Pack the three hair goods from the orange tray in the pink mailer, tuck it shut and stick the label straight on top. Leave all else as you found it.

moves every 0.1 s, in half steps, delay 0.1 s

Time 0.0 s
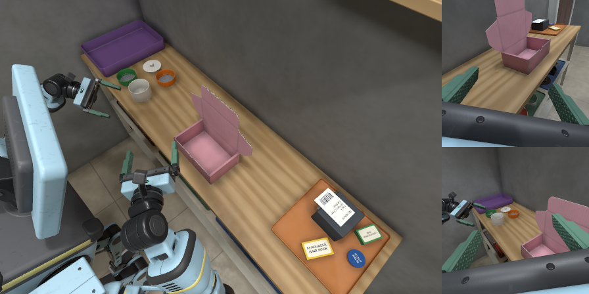C559 R455633331488515598598485514110e497683241 L395674407595525482474532409110e284707397

hold
L501500502
L502496506503498498500
L506490515510496493500
L510484525516494491500
L515478536522490487500e507496507
L518470546530486484500e507494507
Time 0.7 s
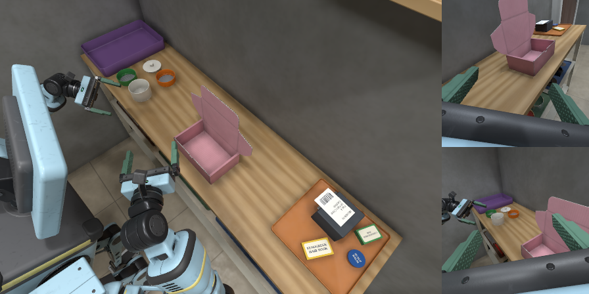C559 R455633331488515598598485514110e497683241 L396671412597521487479541411110e286707398

L518462553536484482500e511494509
L517452562541482478500e515496511
L516446567549478475500e518496512
L515436570556474475500e519492513
L511424571564472477500e523490515
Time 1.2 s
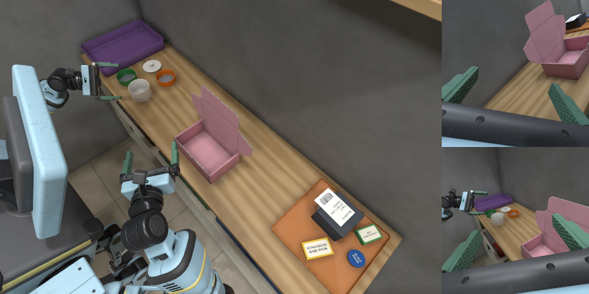C559 R455633331488515598598485514110e497683241 L401659428600503509504574433110e290705401

L505414570572468477500e526488516
L499406564578464475500e526486516
L493400556583462476500e524482517
L488392545590458478500e530484518
L485388530594454480500e533480519
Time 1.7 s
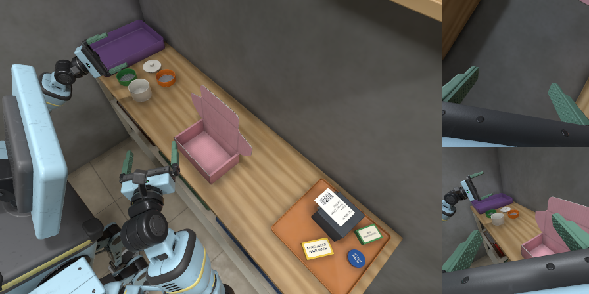C559 R455633331488515598598485514110e497683241 L401634445590467529533594503110e297701406

L482386513599450481500e533476519
L481388494602446482500e533474519
L483394475602444482500
L485400454608442483500
L489414439611442483500
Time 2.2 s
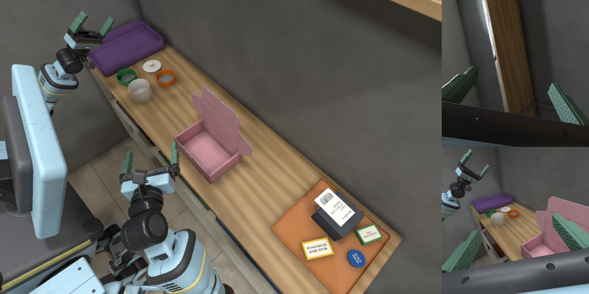C559 R455633331488515598598485514110e497683241 L396604443569429517520541589110e306693411

L496432425612442482500e526454516
L505448413612444482500
L512468409611446480500
L519488409611450480500e524454510
L525508414611454480500e517450507
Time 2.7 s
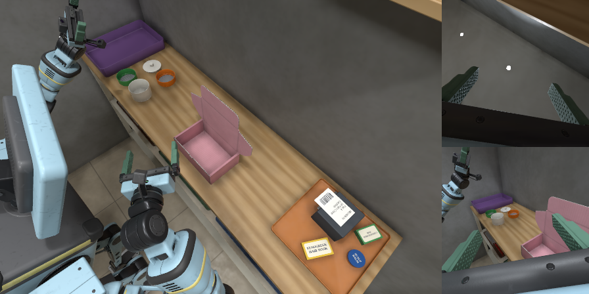C559 R455633331488515598598485514110e497683241 L397590422559425470469444577110e313681415

L528524422611458480500e516448506
L532540434608464483500e518448505
L531552451606470487500e513452501
L529560468602474489500e513450501
L525566483597480492500e509452499
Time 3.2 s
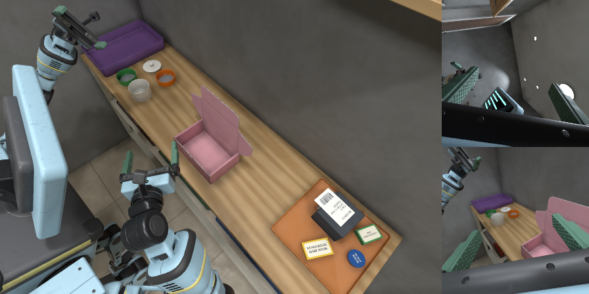C559 R455633331488515598598485514110e497683241 L405600404568468434445418483110e317668416

L519566496591486497500e509458496
L511562509585490499500e504456495
L505560521578494504500
L498552528571496506500
L493544532563498509500
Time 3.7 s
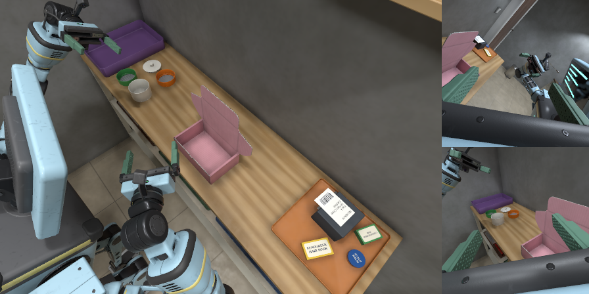C559 R455633331488515598598485514110e497683241 L409617406575521437449459425110e319657415

L490538534556500510500e500466493
L485532535549500510500
L483524532540500511500
L484520529532502511500
L486514522526502509500
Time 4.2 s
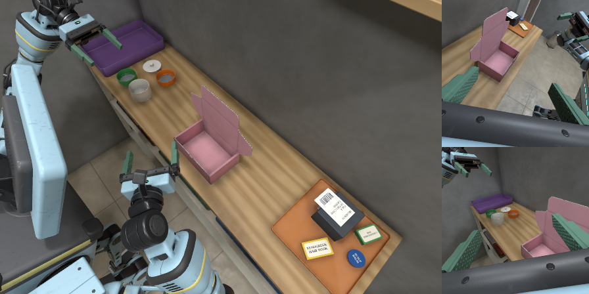C559 R455633331488515598598485514110e497683241 L405625415571553454451491413110e319650413

L490510517519500506500
L492504510511500505500
L496502505
hold
L500502500500500500500
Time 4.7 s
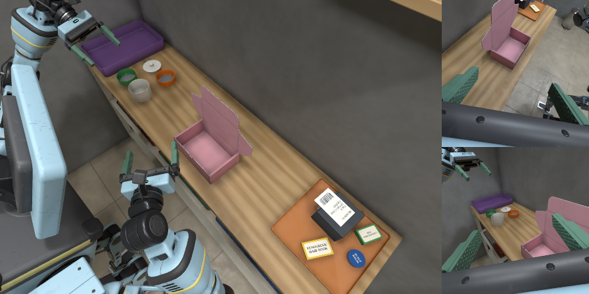C559 R455633331488515598598485514110e497683241 L403627418568562461450500413110e319648413

L500500500
hold
B500499500
B502496502
B504491504
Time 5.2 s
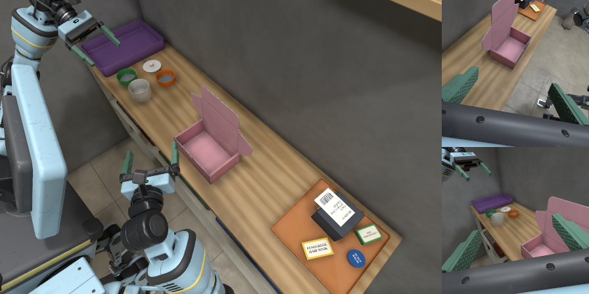C559 R455633331488515598598485514110e498683241 L403627418568561461451500413110e320648412

B506486505
B508481506
B510477508
B511473510
B512470511
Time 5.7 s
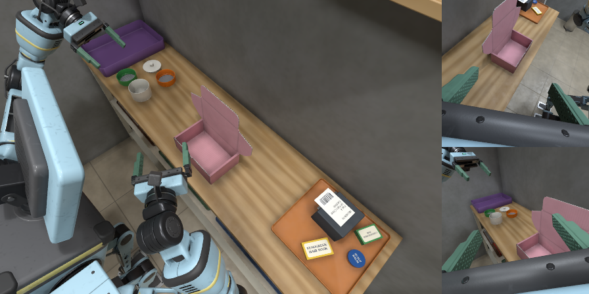C559 R464633330485515598597485517110e509682241 L410627415570561463453500412110e327648407

B513468512
B515465513
B515464513
B516463514
B516463514
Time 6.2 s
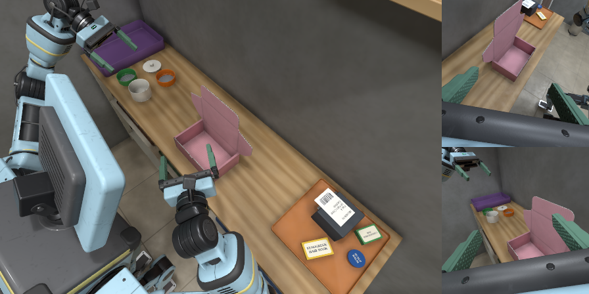C559 R481633328480515597596485522110e530682241 L423627411571561466457500410110e339648399

B516463514
B515464513
B515465513
B514467512
B512470511
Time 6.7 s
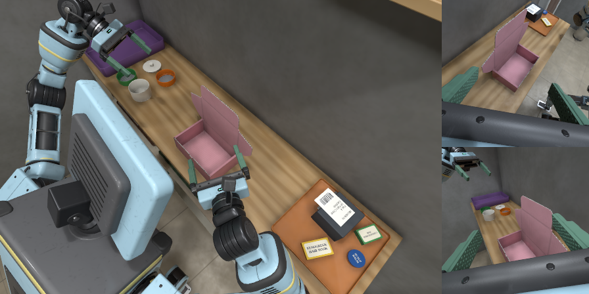C559 R498633327476515596595485527110e551682242 L435627407573562470462500408110e353648391

B511474509
B509478508
B508482507
B506486506
B504490504
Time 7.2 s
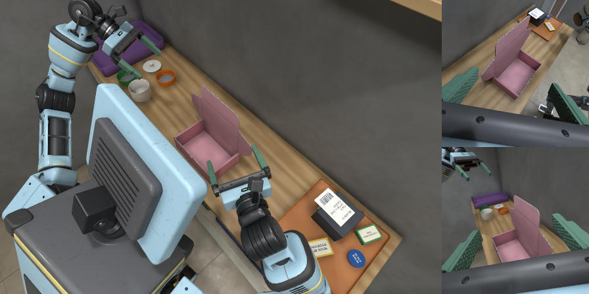C559 R508633327473515595594485529110e563683244 L443627405574562472464500407110e361648386

hold
hold
hold
hold
hold
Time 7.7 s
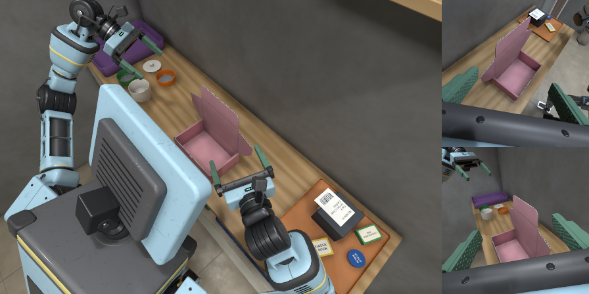C559 R508633327473515595594485530110e564683244 L443627404574561472465500406110e362648386

R511510495493502505465 L504514502
R521520488484504509500 L505534507
R535532480476510514500 L508560514
R548542474467514519500 L511580519
R555550471462516522500 L513594522
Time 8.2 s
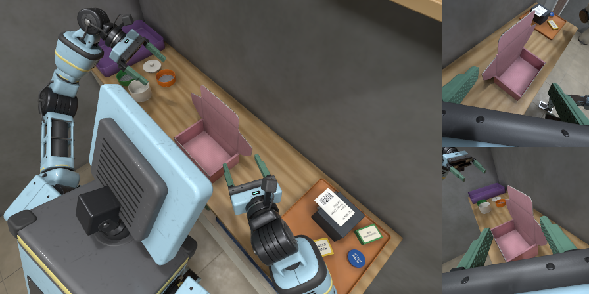C559 R515639323476528593597500525075e565682236 L445639407574562472465500406110e359655387

R559552469462520522500 L513600522
R559552469463522521500 L513600522
R557552467462524519500 L513600522
R559552466462528519500 L515596521e490538500
R559552466464530518500 L514590520e493528500
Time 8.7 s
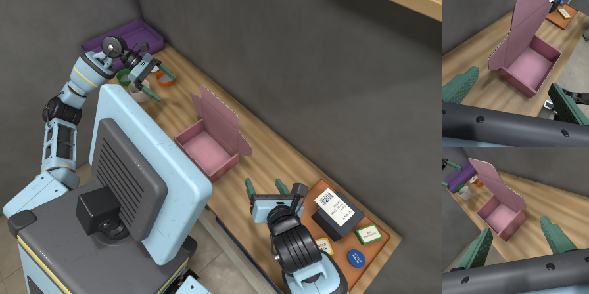C559 R531653314487556582597523500075e564679223 L449665413574561472465500406110e355668387

R559550466467532516500 L509568516
R559550466467532516500 L507546510
R561550465468534513500 L503520505
R560550463471536511500
R558548464471538508500 L500500500
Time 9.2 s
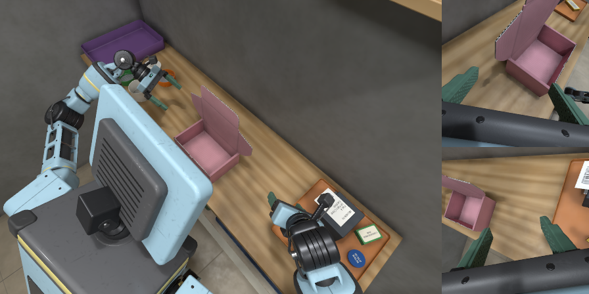C559 R547667305501577564587531463075e563677214 L451676416574561472465500406110e354671387

R560548463471540508500
R561548465475540506500
R560548463475542503500
R560548463476544500500
R560546463477544499500
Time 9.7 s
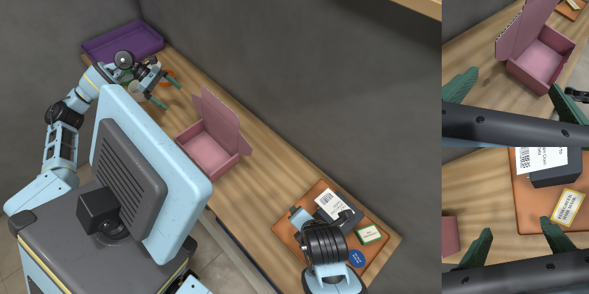C559 R563680295517590540564521426075e562676211 L451676415574562472465500406110e354671387

R560546463479544498500
R560544463482544495500
R558544464483542493500
R553540465484540492500
R542532473487532492500
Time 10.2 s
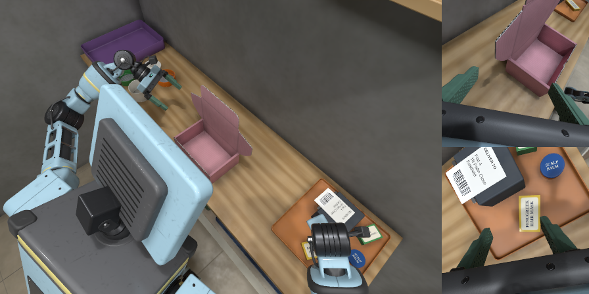C559 R579692285532593515530505405075e561677209 L451676415574562472465500406110e354671387

R529520482493522493500
R513510491497512495500
hold
R500500500
hold
R500502500
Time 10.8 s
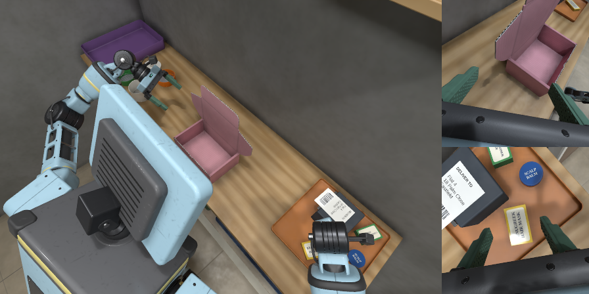C559 R583695283537593508520500402075e561677209 L451676415574562472465500406110e354671387

R498514501
R498532501
R496560501500502500500
R496580501
R497584500
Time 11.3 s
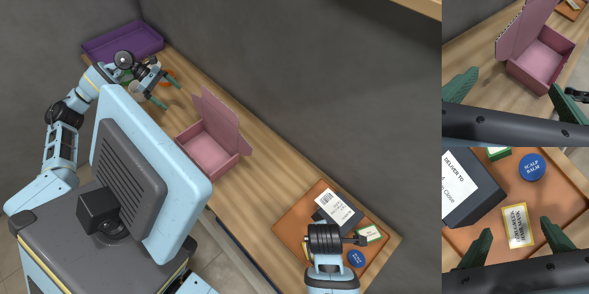C559 R582706283537593507519500402075e560678205 L451676415574562472465500406110e354671387

R498576501
R498556501
R500534500
R500516500
hold
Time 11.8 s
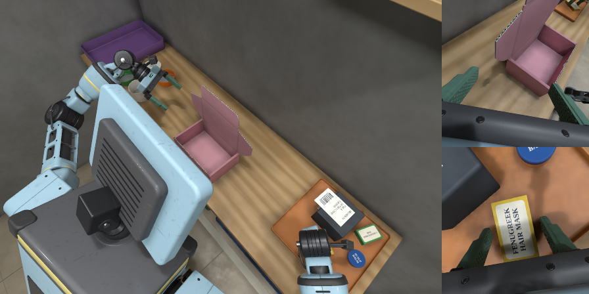C559 R582720283537593507519500402075e559679203 L451676415574562472465500406110e354671387

hold
R500498500500500500468
hold
hold
hold
hold
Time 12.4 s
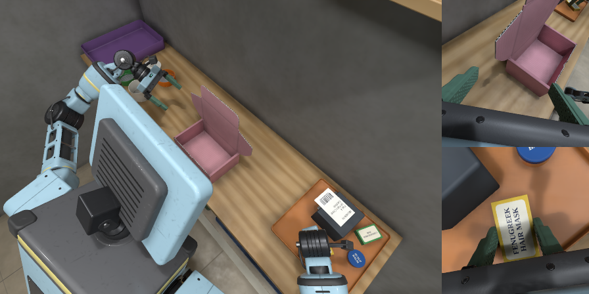C559 R582719283537593507519500402054e559679203 L451676415574562472465500406110e354671387

hold
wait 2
R500484500
R500464500
R498434501
R495410503e511492522
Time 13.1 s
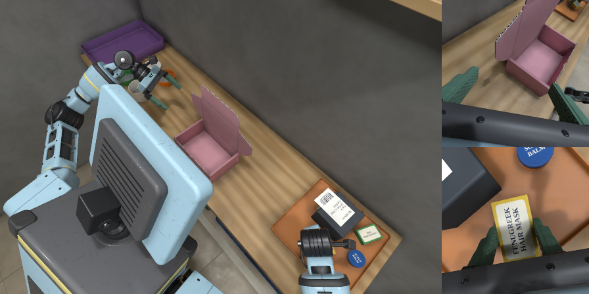C559 R582712283537593507519500402054e559679204 L451676415574562472465500406110e354671387

R482404515500498500500
R462416529498494501500e521498561
R440444547498490501500e521492568
R424474559500488500500e518488571
R414492565500488500500e516486574
